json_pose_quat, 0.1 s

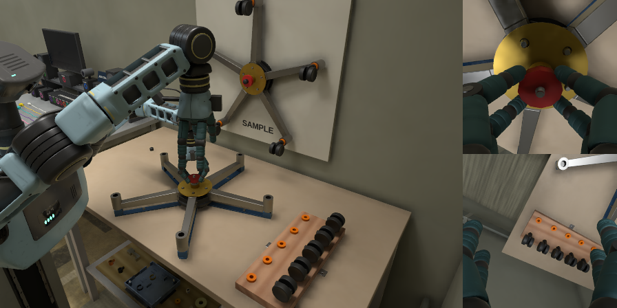R 474 35 398, 0 0 -100, 0 100 0, 112, tips 19 -66 131, 19 66 131, -19 66 131, -19 -66 131. L 357 380 107, 0 0 -100, 96 28 0, 27, tips 19 22 130, 19 -21 131, -19 -22 130, -19 22 131. Base. Camera 639 -575 715, -13 88 -46, 99 15 -1
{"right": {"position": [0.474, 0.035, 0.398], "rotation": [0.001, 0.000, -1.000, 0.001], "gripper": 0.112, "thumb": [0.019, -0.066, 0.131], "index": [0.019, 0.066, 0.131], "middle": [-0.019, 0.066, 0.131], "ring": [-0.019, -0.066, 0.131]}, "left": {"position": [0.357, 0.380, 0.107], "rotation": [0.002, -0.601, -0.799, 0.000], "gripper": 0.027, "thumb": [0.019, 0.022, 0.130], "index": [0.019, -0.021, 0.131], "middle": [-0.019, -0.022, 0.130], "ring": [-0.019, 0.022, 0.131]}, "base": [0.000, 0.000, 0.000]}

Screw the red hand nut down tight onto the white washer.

{"left": {"rotation": [0.002, -0.802, -0.597, 0.000], "gripper": 0.013, "thumb": [0.019, 0.015, 0.128], "index": [0.019, -0.011, 0.127], "middle": [-0.019, -0.011, 0.127], "ring": [-0.019, 0.011, 0.128]}}
